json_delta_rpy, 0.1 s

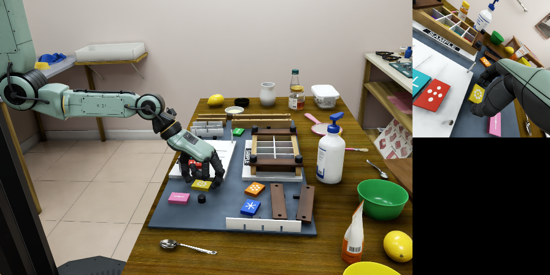R 497 -113 38, 0 0 -100, 86 -51 0, 63, tips 19 15 149, 31 97 150, 9 97 151, -13 49 80. Base. Camera 386 -961 577, 14 89 -43, 98 -19 -7

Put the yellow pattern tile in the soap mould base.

{"arm": {"position": {"x": 0.1, "y": -0.5, "z": -0.5}}}
